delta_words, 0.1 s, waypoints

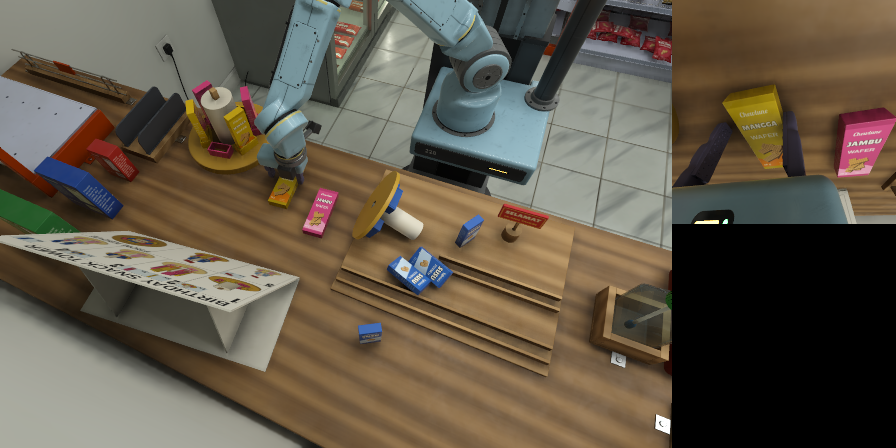R -142 737 530, 1 100 3, 95 0 -31, 63. Base. Camera 1604, -6 87 48, 100 7 0

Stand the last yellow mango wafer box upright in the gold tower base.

R left 1 down 1 away 1 tipaway 1 B500500500
